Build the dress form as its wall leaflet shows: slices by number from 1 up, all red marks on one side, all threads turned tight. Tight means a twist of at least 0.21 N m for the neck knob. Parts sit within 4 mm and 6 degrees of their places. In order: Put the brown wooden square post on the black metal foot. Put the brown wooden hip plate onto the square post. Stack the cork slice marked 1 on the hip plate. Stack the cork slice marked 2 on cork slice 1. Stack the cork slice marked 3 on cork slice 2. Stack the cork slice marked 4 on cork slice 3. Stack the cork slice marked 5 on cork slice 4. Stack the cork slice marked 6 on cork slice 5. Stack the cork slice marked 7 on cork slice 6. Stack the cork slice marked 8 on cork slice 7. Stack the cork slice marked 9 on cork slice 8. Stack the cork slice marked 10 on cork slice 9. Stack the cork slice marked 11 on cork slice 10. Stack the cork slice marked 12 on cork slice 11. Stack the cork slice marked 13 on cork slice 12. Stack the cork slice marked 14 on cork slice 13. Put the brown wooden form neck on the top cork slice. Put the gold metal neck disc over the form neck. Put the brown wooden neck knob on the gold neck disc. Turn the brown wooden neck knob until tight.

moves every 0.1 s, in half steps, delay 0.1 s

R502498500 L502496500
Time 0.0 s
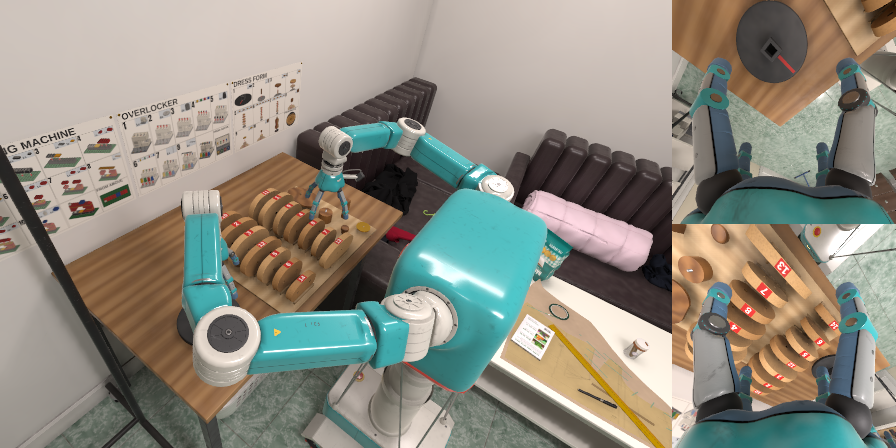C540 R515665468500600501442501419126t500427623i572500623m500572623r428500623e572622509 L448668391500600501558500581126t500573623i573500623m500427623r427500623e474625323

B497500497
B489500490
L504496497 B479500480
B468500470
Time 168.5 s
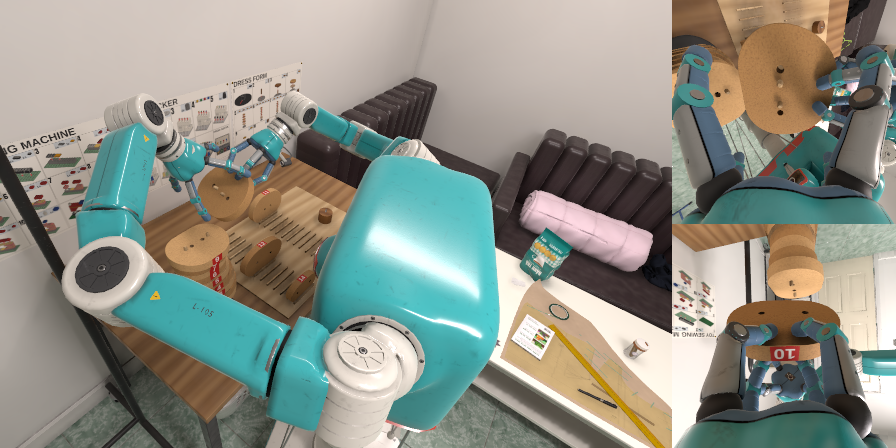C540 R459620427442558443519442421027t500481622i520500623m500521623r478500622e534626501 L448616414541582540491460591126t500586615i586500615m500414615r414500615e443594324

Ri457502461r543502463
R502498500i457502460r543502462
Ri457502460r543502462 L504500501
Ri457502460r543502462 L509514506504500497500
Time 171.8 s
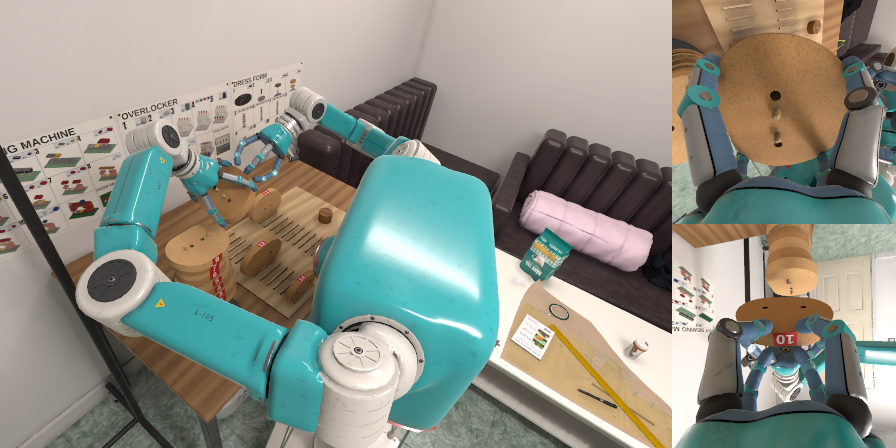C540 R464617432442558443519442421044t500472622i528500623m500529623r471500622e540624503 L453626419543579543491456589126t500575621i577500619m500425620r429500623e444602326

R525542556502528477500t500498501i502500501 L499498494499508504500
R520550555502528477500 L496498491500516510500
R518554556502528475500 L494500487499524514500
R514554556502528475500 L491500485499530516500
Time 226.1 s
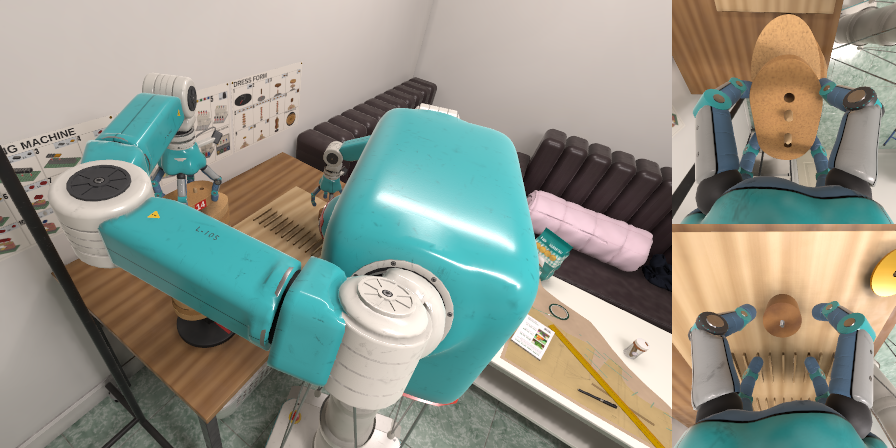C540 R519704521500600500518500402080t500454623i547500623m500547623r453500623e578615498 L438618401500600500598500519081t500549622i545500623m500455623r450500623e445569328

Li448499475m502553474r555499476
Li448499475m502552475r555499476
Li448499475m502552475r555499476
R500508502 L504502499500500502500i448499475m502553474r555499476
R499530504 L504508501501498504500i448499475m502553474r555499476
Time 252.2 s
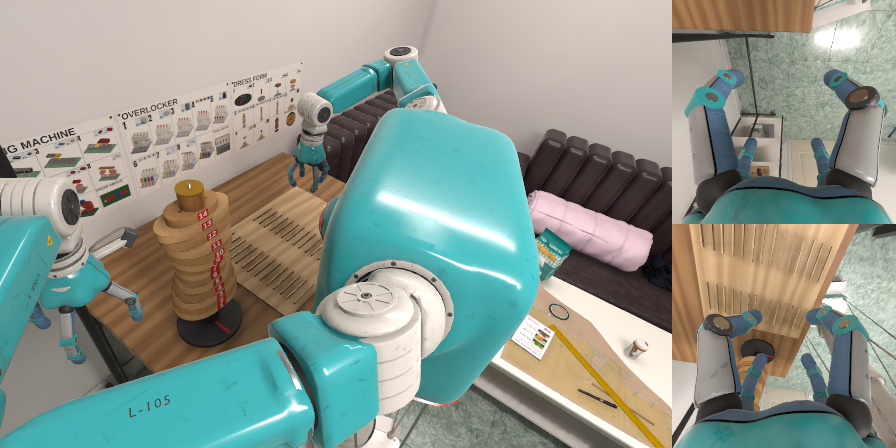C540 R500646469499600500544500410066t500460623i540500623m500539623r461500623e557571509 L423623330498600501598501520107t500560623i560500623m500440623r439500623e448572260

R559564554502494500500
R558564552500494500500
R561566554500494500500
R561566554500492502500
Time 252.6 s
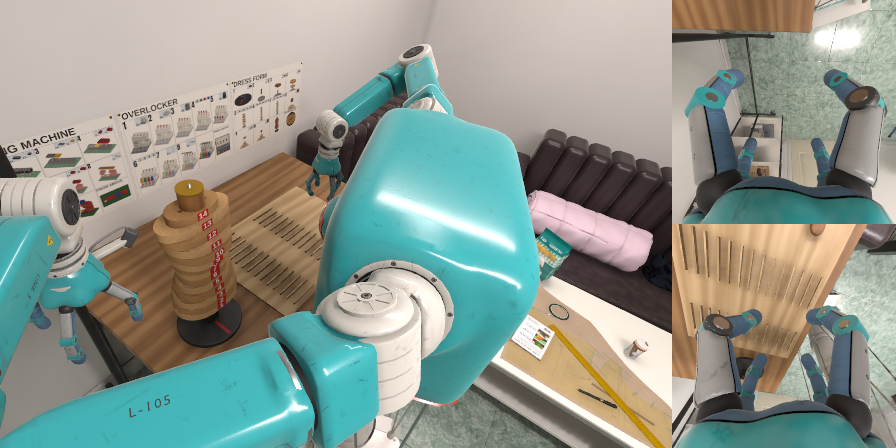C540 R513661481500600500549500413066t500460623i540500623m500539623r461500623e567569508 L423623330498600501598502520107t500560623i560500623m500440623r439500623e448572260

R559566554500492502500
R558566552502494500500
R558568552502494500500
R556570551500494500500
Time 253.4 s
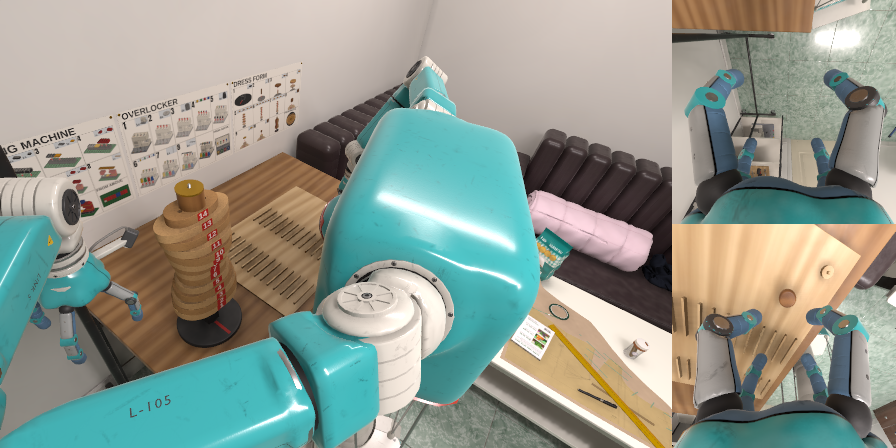C540 R536691502500600500557500418066t500460623i540500623m500539623r461500623e573578508 L423623330498600501598502520107t500560623i560500623m500440623r439500623e448572260

R505550503
R502528500
R502508500
hold
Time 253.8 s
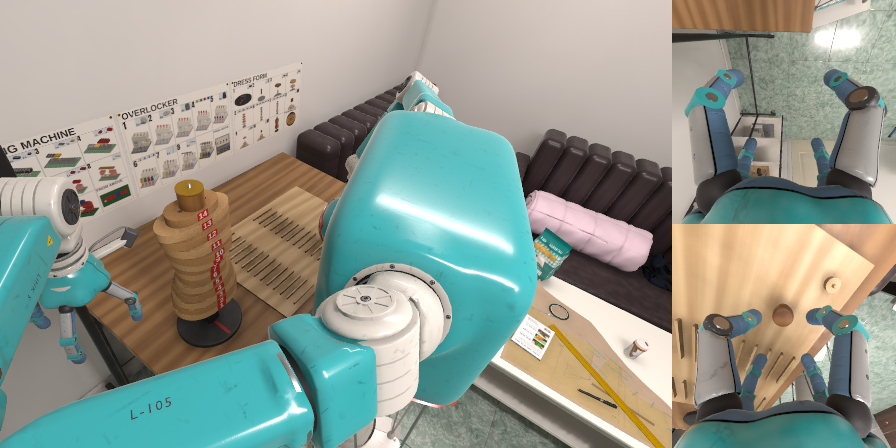C540 R538705504500600500558500418066t500460623i540500623m500539623r461500623e571587508 L423623330498600501598502520107t500560623i560500623m500440623r439500623e448572260

hold
R498510502500498500500t500504500i496500500m500496500r504500500
R497524505t500505500i495500500m500495500r505500500
R498534502t500505500i495500500m500495500r505500500
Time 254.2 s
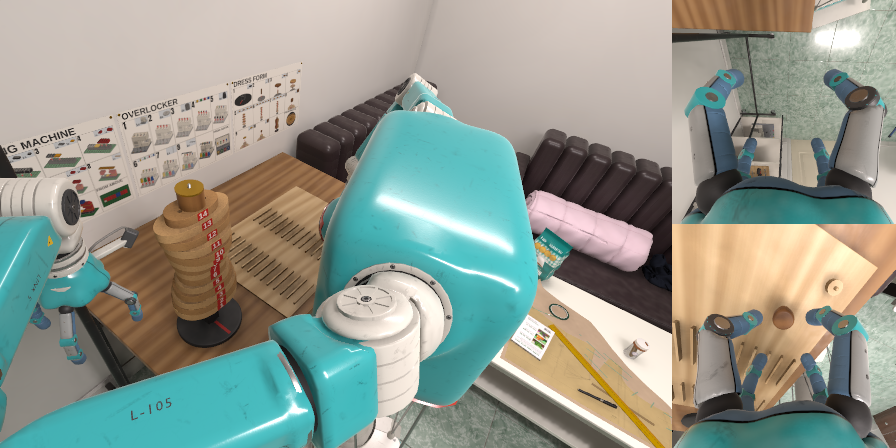C540 R538707505500600500558500419062t500462623i538500623m500538623r462500623e570588508 L423623330498600501598502520107t500560623i560500623m500440623r439500623e448572260

R500538502t500505500i494500500m500495500r505500500
R502534500500500502500t500505500i494500500m500495500r505500500
R502526498t500505500i494500500m500494500r505500500
R500518500t500505500i494500500m500494500r505500500
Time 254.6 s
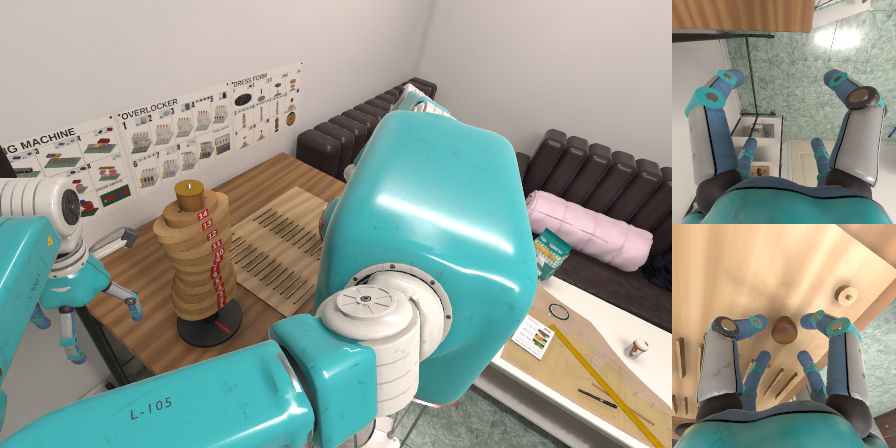C540 R538715505500600500558500419050t500469623i531500623m500532623r468500623e568596506 L423623330498600501598502520107t500560623i560500623m500440623r439500623e448572260

R500512500t500505500i494500500m500494500r505500500
R500508500t500505500i494500500m500494500r505500500
R500504500t500505500i494500500m500494500r505500500
Rt500505500i494500500m500494500r505500500
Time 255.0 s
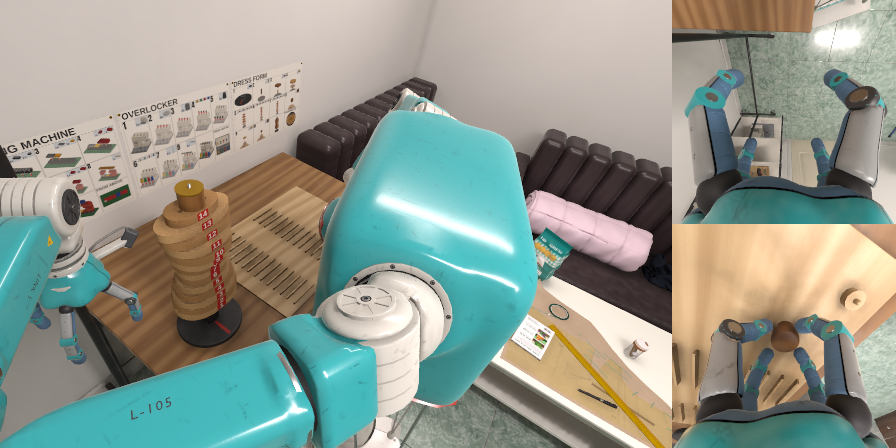C540 R538718505500600500558500419037t500475623i525500624m500525623r474500623e567599506 L423623330498600501598502520107t500560623i560500623m500440623r439500623e448572260

Rt500505500i494500500m500494500r505500500
Rt500505500i494500500m500494500r505500500
Rt500501500m500499500r506500500
Rt500502499i496500498m500496498r502500499
Rt500516492i477500488m500477488r521500489
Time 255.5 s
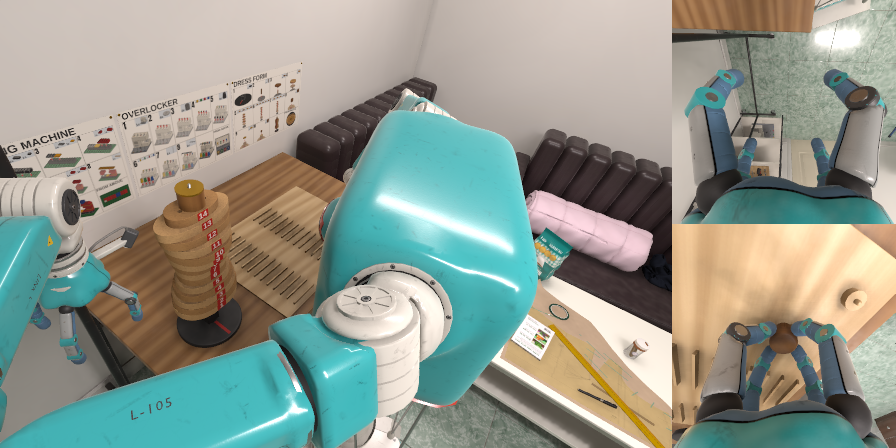C540 R538718505500600500558500419028t500480624i520500624m500521624r478500624e567599506 L423623330498600501598502520107t500560623i560500623m500440623r439500623e448572260

Rt500528482i462500471m500462472r536500473
Rt500534473i456500457m500456458r544500459
R502494500t500529479i461500466m500460467r539500469
R502478500t500524485i465500474m500465475r533500477
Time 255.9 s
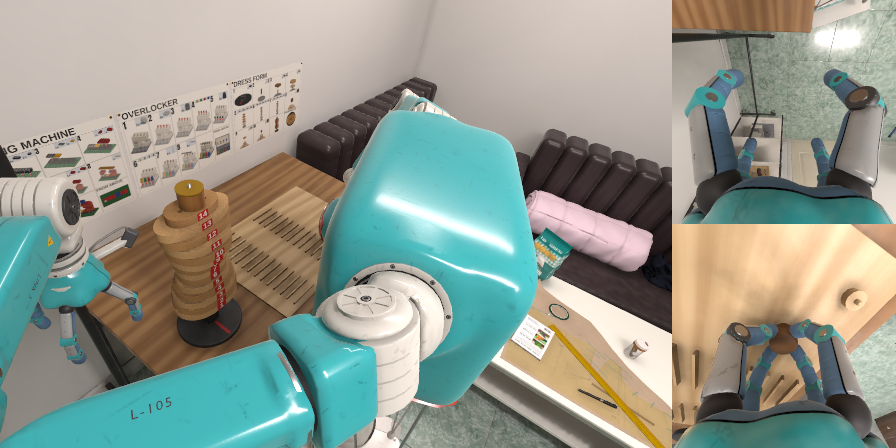C540 R538718505500600500558500419023t500482622i518500623m500518623r481500622e567599506 L423623330498600501598502520107t500560623i560500623m500440623r439500623e448572260

R500458500
R495434495m500465474
R490416490500496500500
R480408479500492500500
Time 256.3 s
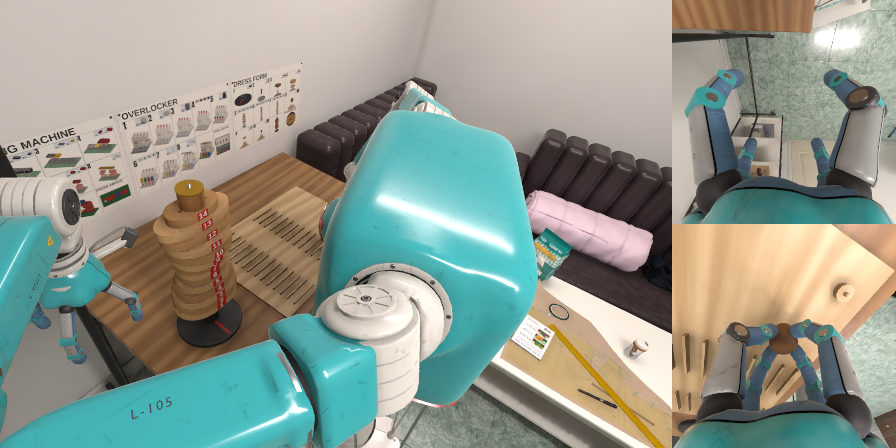C540 R537710505500600500558501419023t500482622i518500623m500519623r481500622e569592507 L423623330498600501598502520107t500560623i560500623m500440623r439500623e448572260

R468410467498488498500t500526483i464500471m500463472r535500474
R456416457498486500500t500529480i461500466m500460467r538500469
R449420453500484500500t500528481i461500467m500461468r538500470
R446422451500482500500t500525484i464500473m500464473r534500475
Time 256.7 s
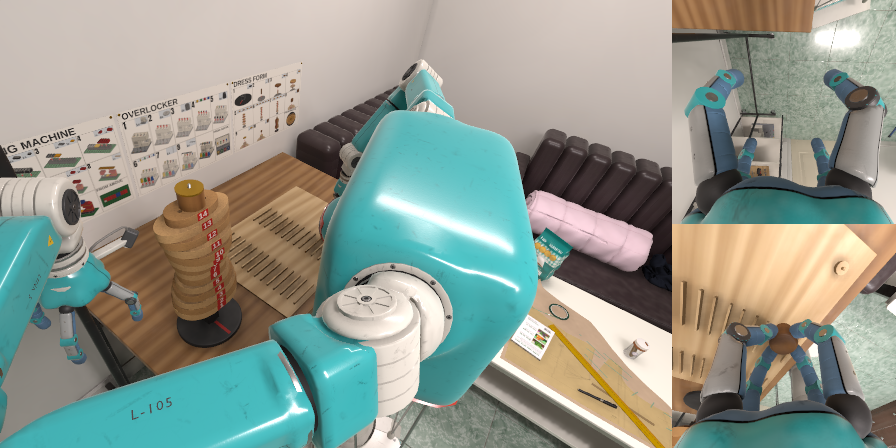C540 R530690498500600500565500424023t500482622i518500623m500518623r481500622e571578508 L423623330498600501598502520107t500560623i560500623m500440623r439500623e448572260

R448424449498482500500t500524485i465500474m500465474r533500476
R448424449498482500500
R446424451500482498500
R446422451500480498500
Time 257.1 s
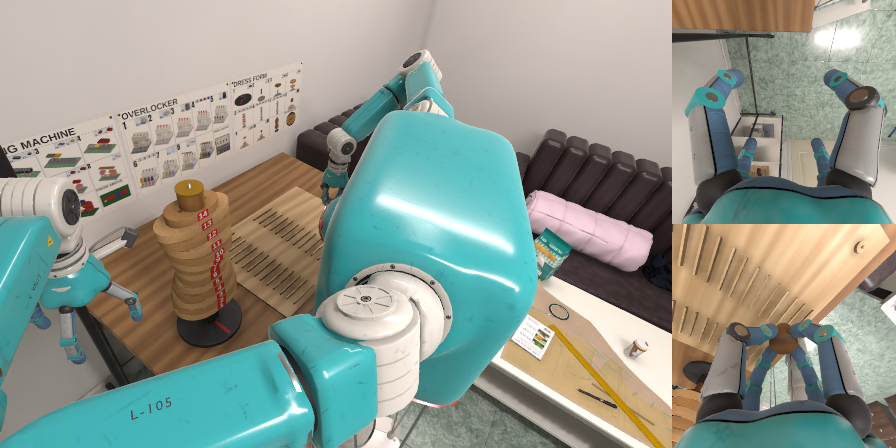C540 R518674487499600500575501434023t500482622i518500623m500518623r481500622e569573508 L423623330498600501598502520107t500560623i560500623m500440623r439500623e448572260

R446422449500480500500
R446422449500482500500
R448424449498482500500
R448424449498482500500e451496501
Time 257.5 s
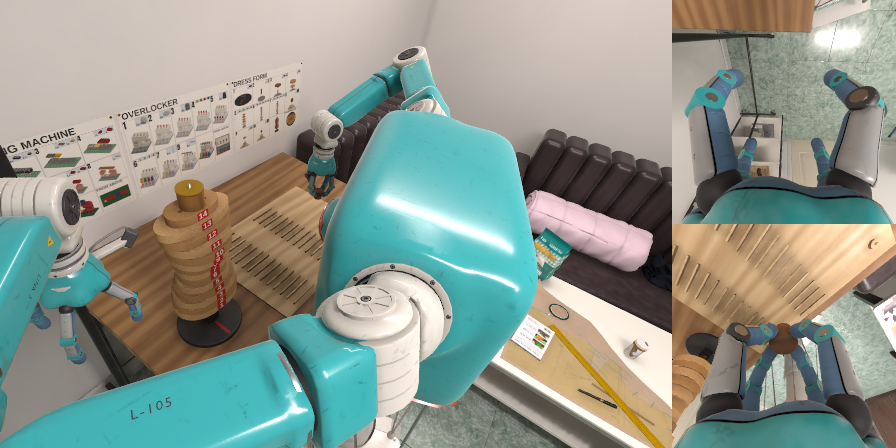C540 R506657476500600501584500445023t500482622i518500623m500518623r481500622e562571509 L423623330498600501598502520107t500560623i560500623m500440623r439500623e448572260

R446422449500482500500e443494500
R446422449500480500500e436498496
R448424449500480500500e429498491
R448424451500482500500
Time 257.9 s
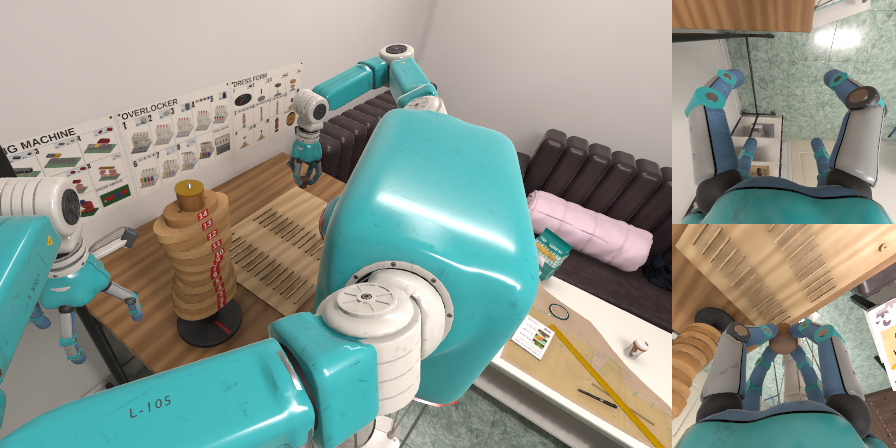C540 R494640465500600500591500458023t500482622i518500623m500518623r481500622e550571508 L423623330498600501598502520107t500560623i560500623m500440623r439500623e448572260

R446422451500482500500
R448424449500482500500
R446422449500482500500
R448426449500482500500
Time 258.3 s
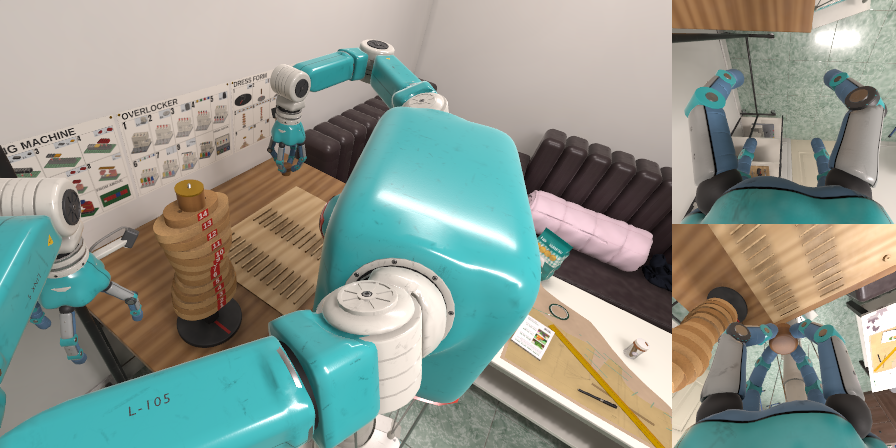C540 R482623454500600500596500471023t500482622i518500623m500518623r481500622e533569505 L423623330498600501598502520107t500560623i560500623m500440623r439500623e448571260

R447428447500480500500
R444432441500476500500
R443438435500474502500e425476449
R440450430500472502500e426476440
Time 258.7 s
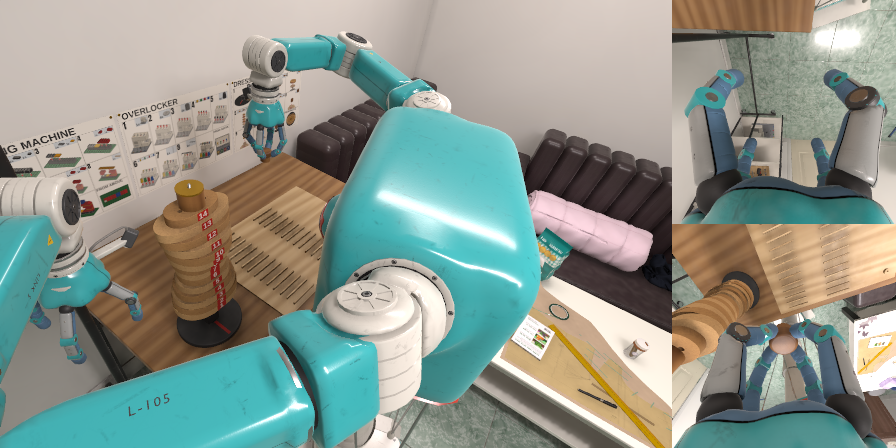C540 R471610443500600500599500484023t500482622i518500623m500518623r481500622e516565496 L423623330498600501598502520107t500560623i560500623m500440623r439500623e448571260

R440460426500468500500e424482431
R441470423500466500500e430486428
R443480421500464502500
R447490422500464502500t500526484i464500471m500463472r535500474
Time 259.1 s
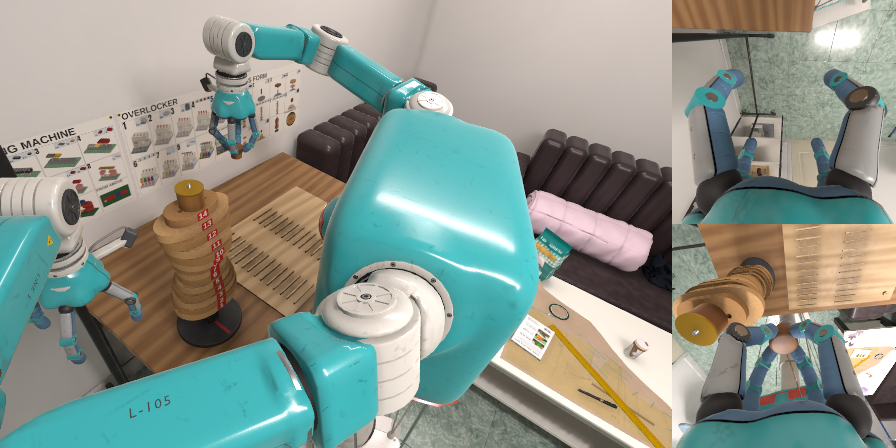C540 R456599425501600500599499510023t500482622i518500623m500518623r481500622e499560481 L423623330498600501598502520107t500560623i560500623m500440623r439500623e448572260

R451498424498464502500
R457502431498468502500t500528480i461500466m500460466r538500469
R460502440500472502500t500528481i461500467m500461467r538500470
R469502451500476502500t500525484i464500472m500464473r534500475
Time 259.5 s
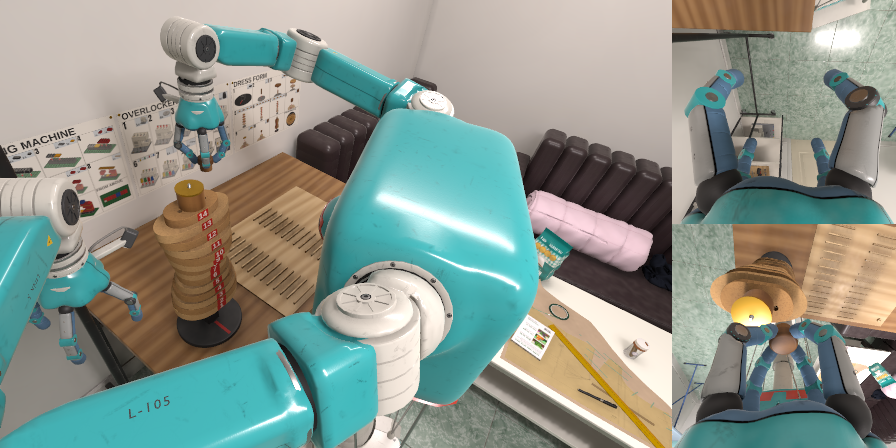C540 R444598409500600500593500537023t500482622i517500623m500518623r481500622e488560464 L423623330498600501598502520107t500560623i560500623m500440623r439500623e448572260

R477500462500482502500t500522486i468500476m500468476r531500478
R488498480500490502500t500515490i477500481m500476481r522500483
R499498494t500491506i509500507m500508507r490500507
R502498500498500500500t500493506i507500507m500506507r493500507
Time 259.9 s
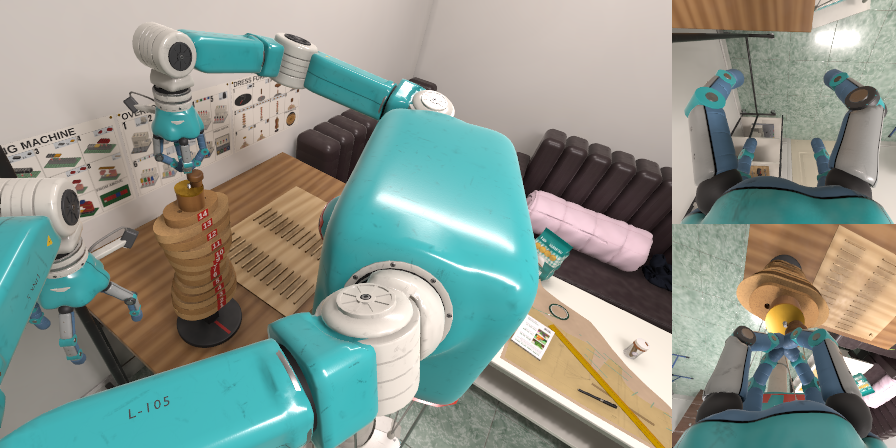C540 R439599401500600501587500549000t500493617i505500616m500506616r494500616e484560454 L423623330498600501598502520107t500560623i560500623m500440623r439500623e448572260

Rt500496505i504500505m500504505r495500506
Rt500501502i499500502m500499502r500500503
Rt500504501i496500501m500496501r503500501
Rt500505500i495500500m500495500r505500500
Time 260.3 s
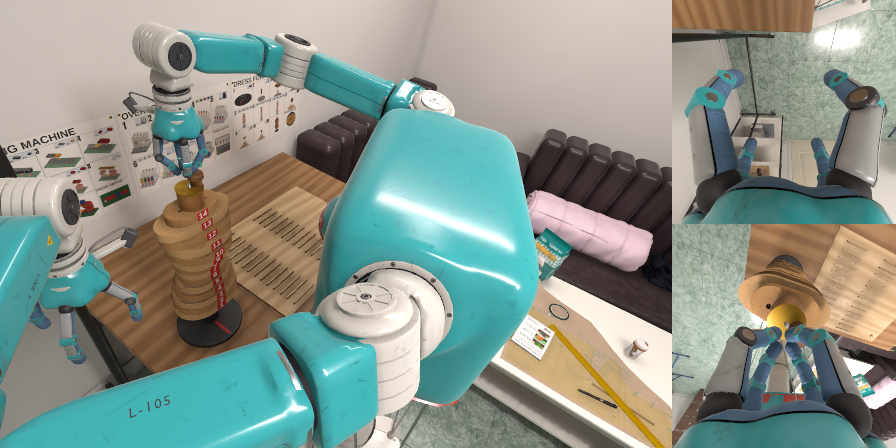C540 R439599401500600500587500549010t500488623i510500623m500511623r488500623e484561455 L423623330498600501598502520107t500560623i560500623m500440623r439500623e448572260

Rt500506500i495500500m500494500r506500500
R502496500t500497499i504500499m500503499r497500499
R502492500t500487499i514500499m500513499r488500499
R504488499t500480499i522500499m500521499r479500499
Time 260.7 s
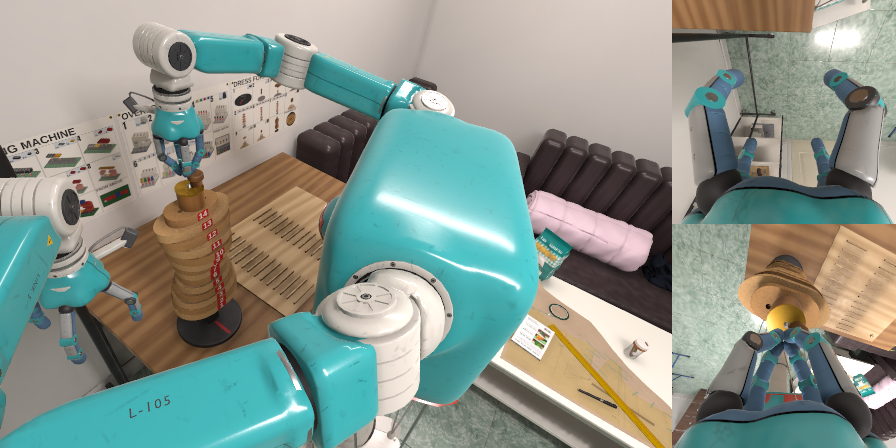C540 R439599401500600500587500549004t500491624i508500624m500508624r491500624e484561455 L423623330498600501598502520107t500560623i560500623m500440623r439500623e448572260

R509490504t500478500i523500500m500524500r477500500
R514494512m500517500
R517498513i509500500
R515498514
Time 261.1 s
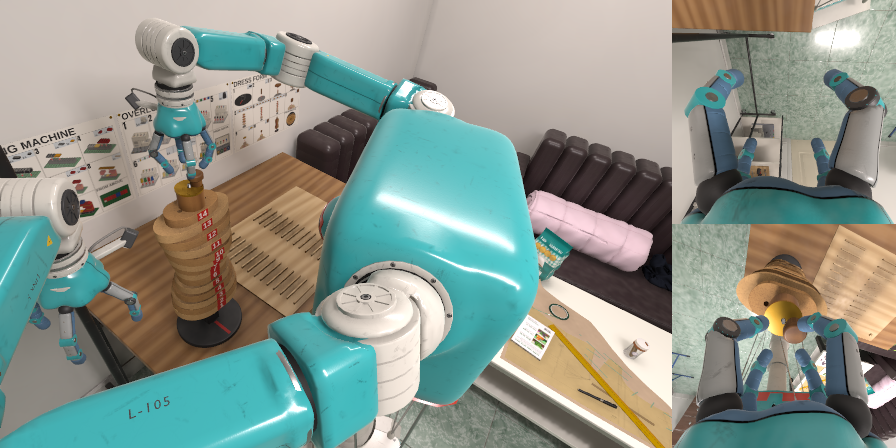C540 R440598401500600500587500549046t500470623i529500623m500529623r471500623e485560456 L423623330498600501598502520107t500560623i560500623m500440623r439500623e448572260

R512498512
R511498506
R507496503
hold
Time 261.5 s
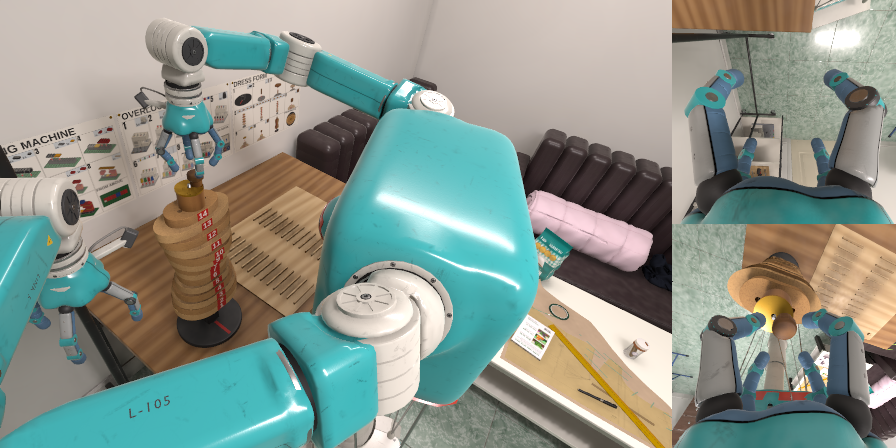C540 R442598404500600500587500549056t500465623i534500623m500535623r465500623e486561460 L423623330498600501598502520107t500560623i560500623m500440623r439500623e448572260

hold
hold
hold
hold
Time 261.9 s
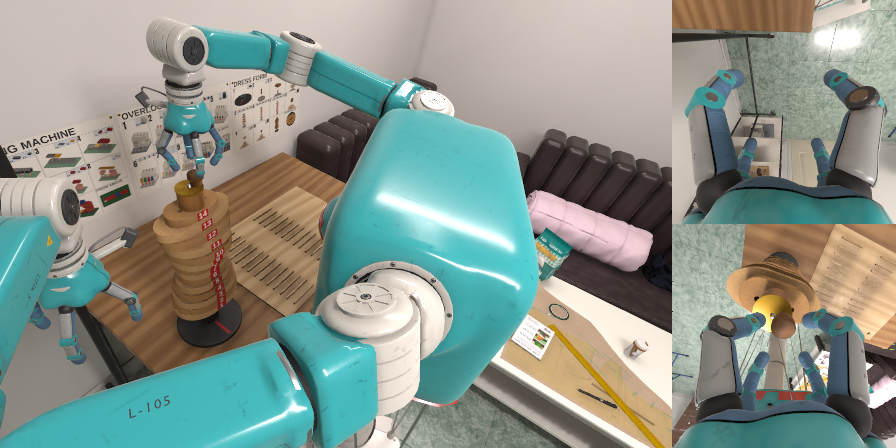C540 R442598405500600500587500549056t500465623i534500623m500535623r465500623e486561460 L423623330498600501598502520107t500560623i560500623m500440623r439500623e448572260

hold
R500510500t500505500i495500500m500495500r505500500
R498522500
R500524498t500505500i495500500m500495500
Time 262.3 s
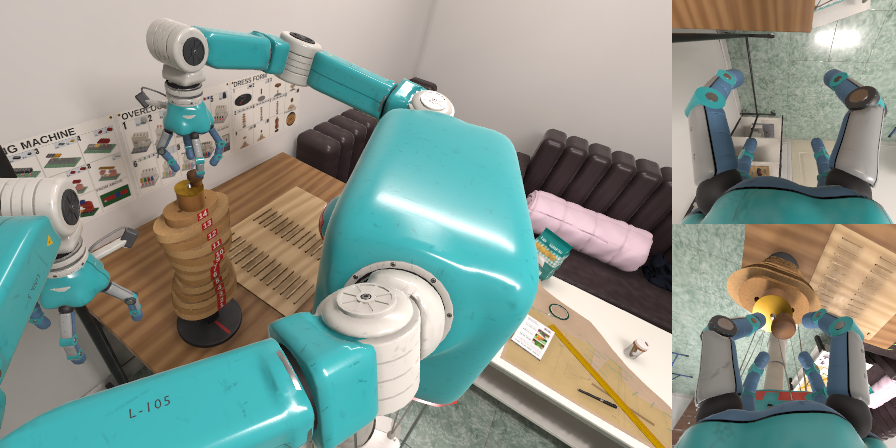C540 R442599405500600500587500549054t500466623i534500623m500534623r466500623e486561460 L423623330498600501598502520107t500560623i560500623m500440623r439500623e448572260

R502520498t500505500i495500500m500495500r505500500
R502514500t500505500i495500500m500495500r505500500
R502508500t500505500i495500500m500495500
R502502500t500505500i495500500m500495500r505500500
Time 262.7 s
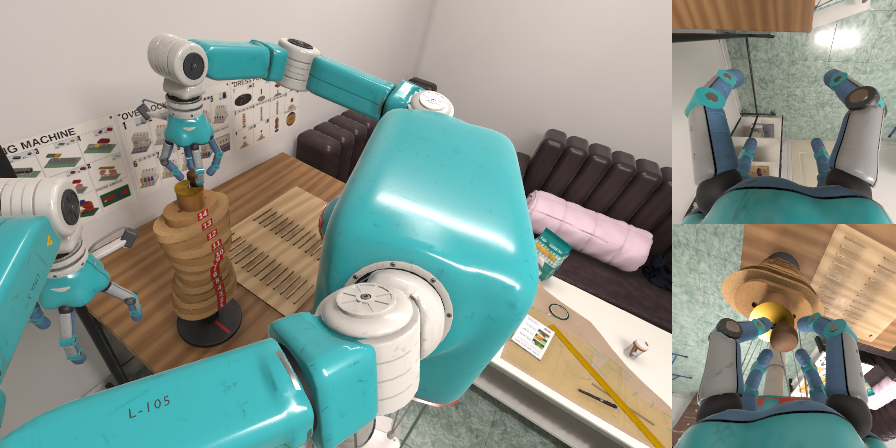C540 R442604404500600500587500549041t500473623i527500623m500528623r472500623e486564460 L423623330498600501598502520107t500560623i560500623m500440623r439500623e448572260

Rt500505500i495500500m500495500r505500500
Rt500505500i495500500m500495500r505500500
Rt500505500i495500500m500495500r505500500
Rt500501500i495500500m500499500r505500500
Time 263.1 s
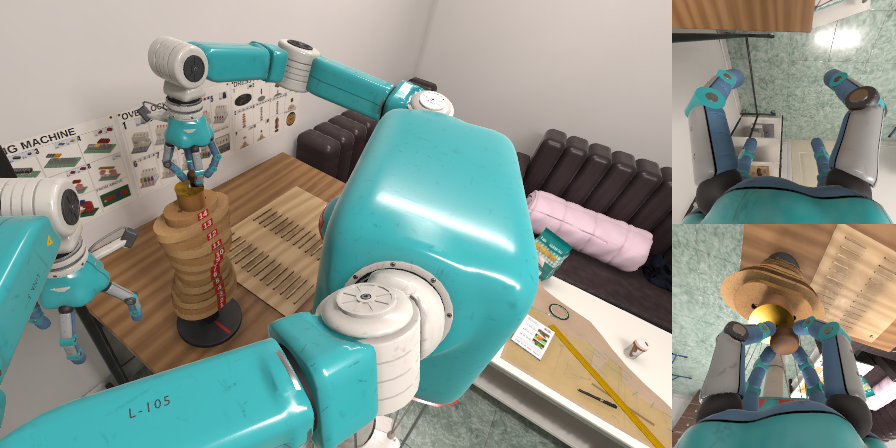C540 R442605404500600500587500549031t500479623i522500623m500523623r477500623e485564460 L423623330498600501598502520107t500560623i560500623m500440623r439500623e448572260

Rt500501499i499500499m500498499r501500500
Rt500513494i483500491m500481491r516500492
Rt500524486i468500479m500467479r531500480
Rt500529480i461500469m500459468r539500469
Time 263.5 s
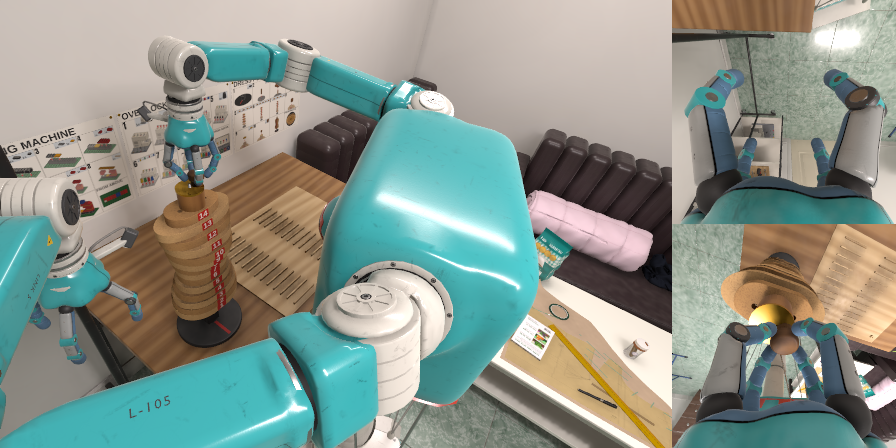C540 R442604405500600500587500549028t500480623i521500624m500522624r479500624e486564460 L423623330498600501598502520107t500560623i560500623m500440623r439500623e448572260

Rm500460468
Ri463500470
Ri463500471
hold
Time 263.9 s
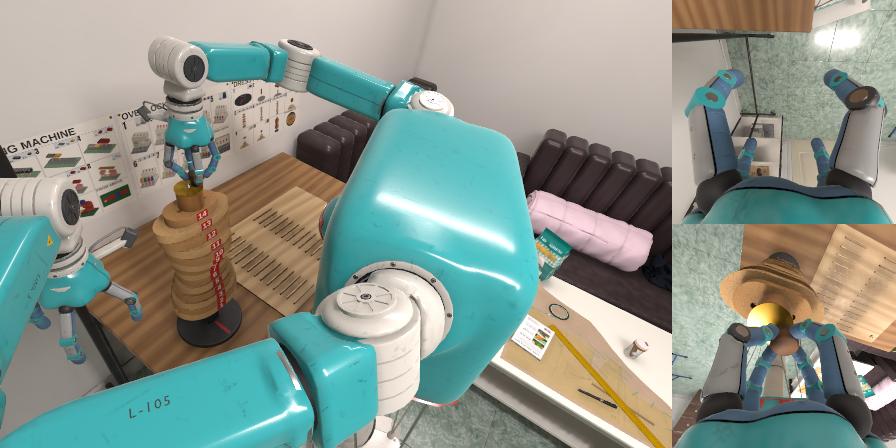C540 R442605405500600500587500549024t500483622i518500622m500520623r481500622e485564460 L423623330498600501598502520107t500560623i560500623m500440623r439500623e448572260

R502494500
R502488500
R502482500
R502482500
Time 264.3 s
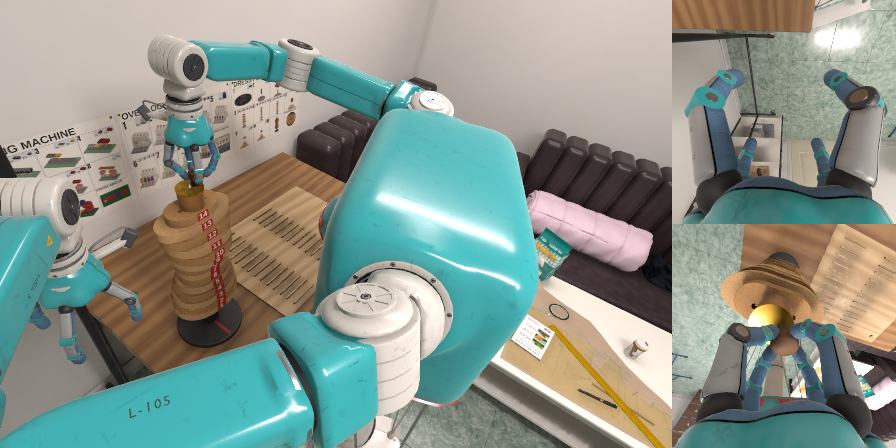C540 R442604405500600500587500549024t500483622i518500622m500520623r481500622e486564460 L423623330498600501598502520107t500560623i560500623m500440623r439500623e448572260

R499486496
R497490492
R492494487
R489496486
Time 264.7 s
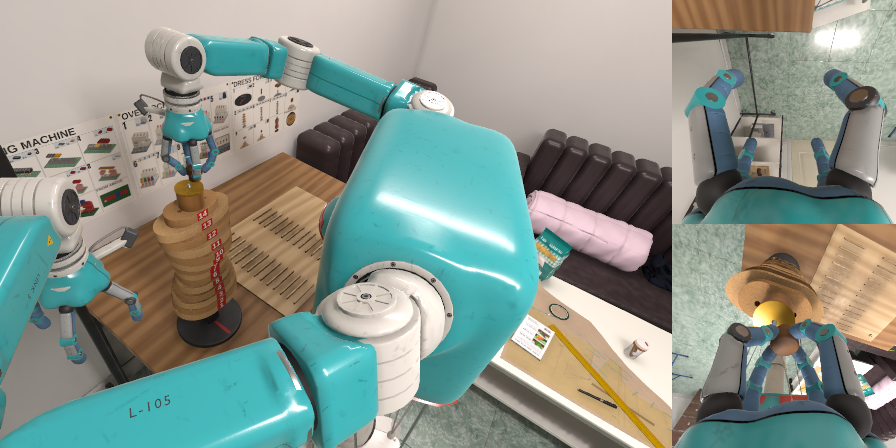C540 R441601404500600500587500549024t500483622i518500622m500520623r481500622e485563459 L423623330498600501598502520107t500560623i560500623m500440623r439500623e448572260

R492498489
R495498493
hold
hold
